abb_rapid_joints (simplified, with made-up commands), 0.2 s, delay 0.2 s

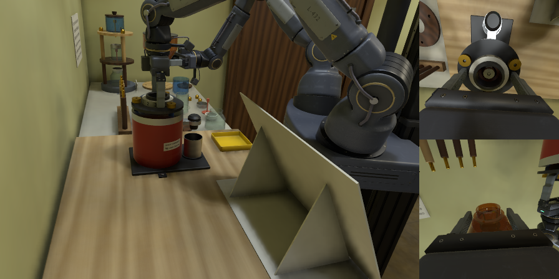R joints 18 45 -11 100 -67 -69 20, 620 -247 262, 82 57 0, -57 82 0, 79. L joints -28 57 -11 64 -10 67 44, 573 17 208, 0 0 -100, -33 94 0, 102. Torso joints 535. Base. Camera 406 836 470, 1 -91 -42, -100 -5 7
T_ROB_R: MoveAbsJ [18.3,44.5,-11.1,100.3,-67.0,-69.3,19.6], v10, fine, tool0;
T_ROB_R: g_MoveTo 79.3;
T_ROB_L: MoveAbsJ [-27.8,56.8,-11.5,64.3,-9.9,66.8,44.4], v10, fine, tool0;
T_ROB_L: g_MoveTo 102.0;
Set_torso [534.9];
Set_base [0.0,0.0,0.0];

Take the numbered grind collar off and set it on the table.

T_ROB_R: MoveAbsJ [18.3,44.5,-11.1,100.3,-66.9,-69.3,19.6], v10, fine, tool0;
T_ROB_R: g_MoveTo 77.4;
T_ROB_L: MoveAbsJ [-27.8,56.9,-11.5,64.3,-9.9,66.7,44.5], v10, fine, tool0;
T_ROB_L: g_MoveTo 82.0;
Set_base [-0.1,0.1,0.0];
